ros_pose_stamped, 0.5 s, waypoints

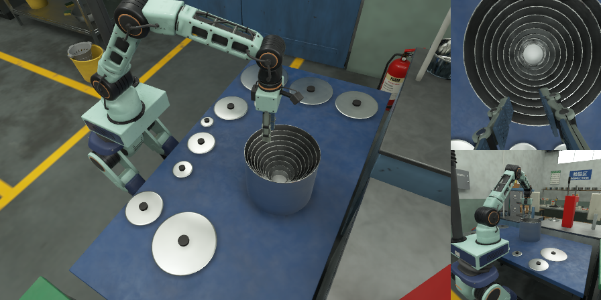R 592 98 261, 0 0 -100, 22 -98 0, 43. Base. Camera 866 -507 971, -39 51 -77, 85 51 -9
pose: {position: {x: 0.5924, y: 0.0975, z: 0.2610}, orientation: {x: -0.994, y: -0.112, z: -0.002, w: 0.002}}
gripper: {position: 0.0429}
base: {forward: 0.0000, left: 0.0000, turn_left: 0.000}

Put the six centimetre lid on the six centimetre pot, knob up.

pose: {position: {x: 0.4597, y: 0.1491, z: 0.2280}, orientation: {x: -0.973, y: -0.232, z: 0.011, w: -0.002}}
